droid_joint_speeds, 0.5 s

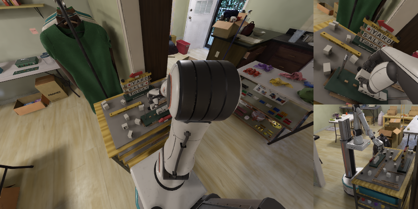R joints 32 -1 135 48 30 -82, 491 -149 165, -1 10 -99, 100 -5 -2, 21, tips 22 46 176, 33 89 178, 10 88 177, -15 61 79, -31 60 72. Torso joints 540. Base. Head -31 49. Camera 7 115 804, 56 -34 -75, -52 -85 0

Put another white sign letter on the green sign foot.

[0.11, 0.08, 0.07, 0.36, 0.07, -0.61, 0.95, 0.000, 0.000, 0.000, 0.000, 0.000, 0.000, 0.000, 0.000, 0.000, 0.000, 0.000, 0.000, 0.000, 0.000, 0.000, 0.000, 0.000, 0.000, 0.000, 0.00, 0.00]
